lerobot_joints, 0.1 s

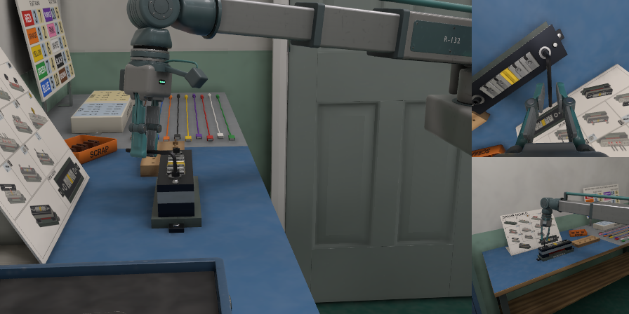R joints -23 96 173 173 7 -88 53, 810 348 966, 9 17 -98, 50 85 19, 20. Torso joints 609. Base. Camera 743 1370 1217, -8 -96 -25, -100 8 0
{"j1.pos": -22.8, "j2.pos": 96.4, "j3.pos": 173.3, "j4.pos": 173.4, "j5.pos": 6.9, "j6.pos": -88.0, "j7.pos": 53.3, "grip.pos": 21, "t1.pos": 608.9, "forward.pos": 0.0, "left.pos": 0.0, "turn_left.pos": 0.0}

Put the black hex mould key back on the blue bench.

{"j1.pos": -19.2, "j2.pos": 94.9, "j3.pos": 145.7, "j4.pos": 145.7, "j5.pos": 21.2, "j6.pos": -74.0, "j7.pos": 47.8, "grip.pos": 21, "t1.pos": 608.9, "forward.pos": -0.1, "left.pos": 0.0, "turn_left.pos": 0.0}
